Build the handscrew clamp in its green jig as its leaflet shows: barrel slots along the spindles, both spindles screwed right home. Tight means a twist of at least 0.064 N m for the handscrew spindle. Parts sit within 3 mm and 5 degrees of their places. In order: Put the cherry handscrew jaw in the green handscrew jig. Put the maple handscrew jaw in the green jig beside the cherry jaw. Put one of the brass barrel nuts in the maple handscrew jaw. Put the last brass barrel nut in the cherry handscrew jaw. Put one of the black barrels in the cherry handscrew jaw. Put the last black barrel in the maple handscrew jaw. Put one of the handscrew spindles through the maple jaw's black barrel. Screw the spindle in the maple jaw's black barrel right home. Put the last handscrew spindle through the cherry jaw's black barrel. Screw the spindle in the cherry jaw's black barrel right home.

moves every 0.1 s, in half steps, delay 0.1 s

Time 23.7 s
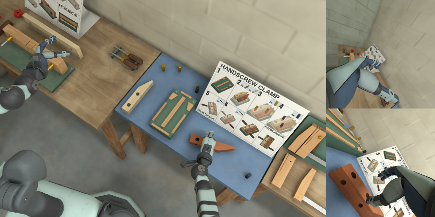C566 R555824355533587536519456588058t512504604i520574605m505575605r492534555e544762252 L414715406571528564570483430081t513511603i520411604m505411605r492466556e342701331

R501502509461510494500
R502504512462512493500
R500502511462512493500e499474589
R501502509466512494500
R499502508470512494500
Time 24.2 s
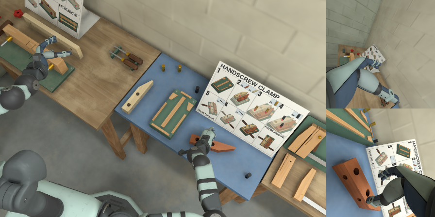C566 R556824357541591502526487596058t512504604i520574605m505575605r492534555e544756271 L414715406571528564570483430081t513511603i520411604m505411605r492466556e342701331

R498500506476508494500
R497500501484506496500
hold
hold
hold
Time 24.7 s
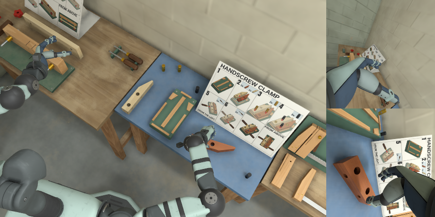C566 R556825358543589486532499595058t512504604i520574605m505575605r492534555e542753281 L414715406571528564570483430081t513511603i520411604m505411605r492466556e342701330

hold
hold
R498516495
R498534488497500501500
R498540488
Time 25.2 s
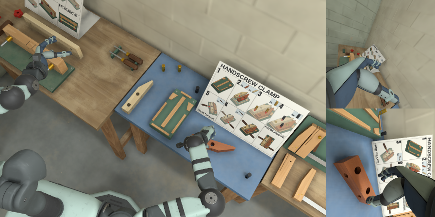C566 R556828357543589486532500595058t512504604i520574605m505575605r492534555e543754281 L414715406571528564570483430081t513511603i520411604m505411605r492466556e342701330

R499538493
R500536496
R499528497
R496516498
hold
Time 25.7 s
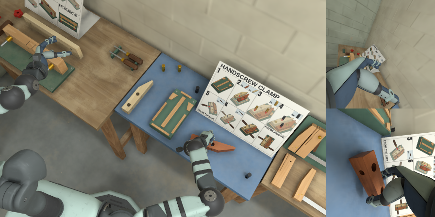C566 R557837356543589485532501595058t512504604i520574605m505575605r492534555e542757282 L414715406571528564570483430081t513511603i520411604m505411605r492466556e342701330

hold
Rt500502500i500498500m500498500
Rt500506500i500494500m500495500
Rt500509500i500491500m500492500
Rt500511500i500490500m500490500
Rt500511500i500490500m500489500
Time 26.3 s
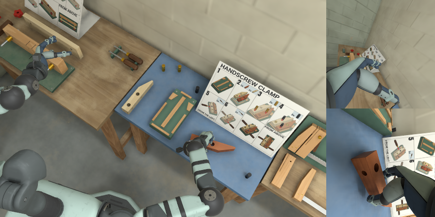C566 R556837356543589485532501595046t512510604i520568605m505569605r492534555e542757282 L414715406571528564570483430081t513511603i520411604m505411605r492466556e342701330

Rt501505500i500498500m500498500
Rt501511498i499496499m500497498r500500498
R499498497t502519495i499492498m500493497
Rt502520495i499490498m500491497r500500497
Rt501521494i499486497m500488497
Rt501521495r500500498
Rr500500498
Ri499487498r500500498
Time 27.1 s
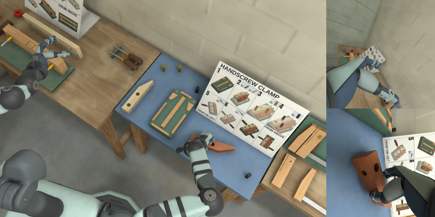C566 R557837356543589485532501595034t513516604i520563605m505563605r492534551e542757282 L414715406571528564570483430081t513511603i520411604m505411605r492466556e342701330

R498494499
R498482499i499488498r500500498
R498468499
R496462498
R496462498r500501498
R498476499
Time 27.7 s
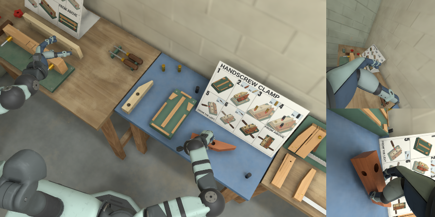C566 R556832356543589485532501595034t513516604i520563605m505563605r492534549e543755280 L414715406571528564570483430081t513511603i520411604m505411605r492466556e342701330

hold
hold
R487492505503490499500r500501500
R474484515503478497500
R467478521503470497500
